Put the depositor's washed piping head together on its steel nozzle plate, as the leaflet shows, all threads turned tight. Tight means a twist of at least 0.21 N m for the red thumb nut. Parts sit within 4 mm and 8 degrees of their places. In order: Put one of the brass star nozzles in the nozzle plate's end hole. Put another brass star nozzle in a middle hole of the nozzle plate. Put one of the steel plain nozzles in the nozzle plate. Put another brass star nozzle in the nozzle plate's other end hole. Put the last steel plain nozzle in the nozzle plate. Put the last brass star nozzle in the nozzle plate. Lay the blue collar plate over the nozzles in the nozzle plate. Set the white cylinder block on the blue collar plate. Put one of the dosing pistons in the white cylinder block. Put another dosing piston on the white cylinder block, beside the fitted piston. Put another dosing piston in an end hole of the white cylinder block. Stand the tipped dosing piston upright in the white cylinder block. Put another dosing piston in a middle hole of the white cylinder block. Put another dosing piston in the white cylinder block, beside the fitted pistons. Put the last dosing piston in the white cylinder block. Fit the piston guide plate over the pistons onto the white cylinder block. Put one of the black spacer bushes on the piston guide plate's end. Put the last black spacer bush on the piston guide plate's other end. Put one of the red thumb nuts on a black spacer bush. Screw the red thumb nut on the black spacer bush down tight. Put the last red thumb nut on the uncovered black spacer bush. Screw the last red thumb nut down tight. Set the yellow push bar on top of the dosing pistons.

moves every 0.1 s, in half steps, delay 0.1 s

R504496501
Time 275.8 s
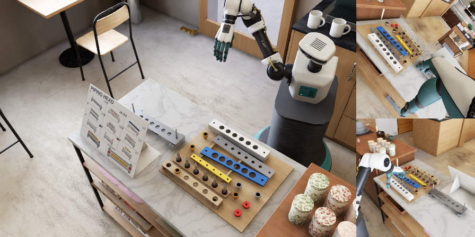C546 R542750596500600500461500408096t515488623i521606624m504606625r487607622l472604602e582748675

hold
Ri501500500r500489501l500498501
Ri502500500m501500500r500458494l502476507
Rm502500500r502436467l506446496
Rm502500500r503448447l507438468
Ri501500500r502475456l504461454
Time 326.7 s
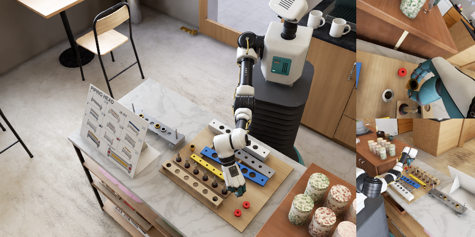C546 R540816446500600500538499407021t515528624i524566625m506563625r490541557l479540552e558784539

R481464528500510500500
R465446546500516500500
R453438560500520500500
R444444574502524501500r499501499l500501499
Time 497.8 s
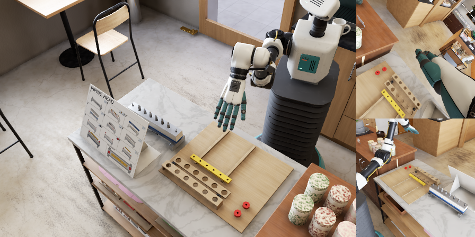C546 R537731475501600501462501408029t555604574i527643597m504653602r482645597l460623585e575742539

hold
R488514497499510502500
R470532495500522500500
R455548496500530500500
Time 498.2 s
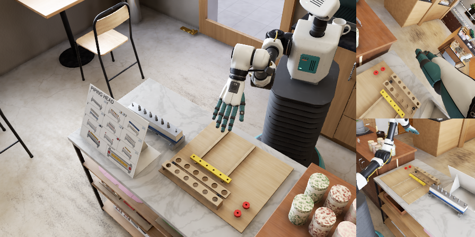C546 R535734474500600500457500410029t555604574i527643597m504653602r483645597l460623585e575742539

R452554498500534500500
R453560504499538502500
R459560510499538502500
R464560516499538502500
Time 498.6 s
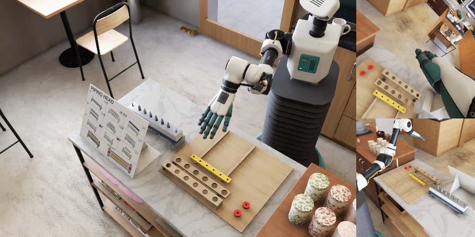C546 R524746474500600500436500423029t555604574i527643597m504653602r483645597l460623585e573750539

R468562520500538500500
R472562525500536500500
R477560530500536500500
R481562538502536501500
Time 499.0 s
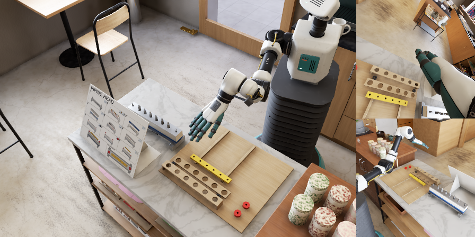C546 R517759478501600499418500443029t555604574i527643597m504653602r483645597l460623585e572762540

R487564544502536501500
R492562547502536501500
R496560552500536500500
R499550547500530500500
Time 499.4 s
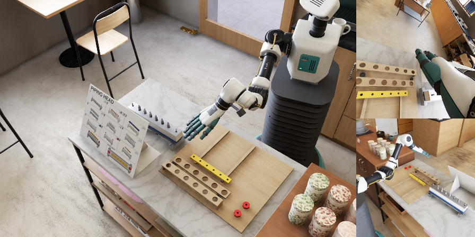C546 R514773487500600500406500467029t555604574i527643597m504653602r483645597l460623585e573775543

R501538536500522500500
R503518521502512501500
hold
hold
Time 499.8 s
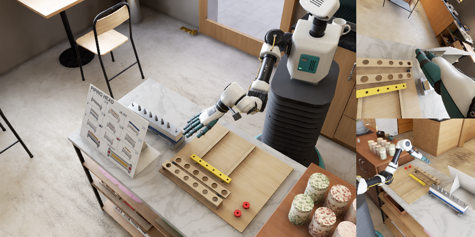C546 R514780494500600499402500480029t555604574i527643597m504653602r483645597l460623585e573785547

hold
R502498501500500500500t501500500
Rt511493504i498496505m500492508r500498502
Rt523469520i494489512m499457524r501475518l500492508
Rt514439538i491474521m500410510r504430520l505460519
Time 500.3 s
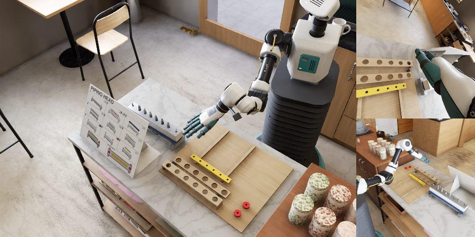C546 R514781494500600500402500480029t558602575i526643598m504652603r483645598l460623585e573785547

Rt481415546i491472520m502404472r507403486l515425502
Rt441413532i494474515m502435453r506423452l518427469
Rt444439513r504464451l507456460
Rt470473501l505489471
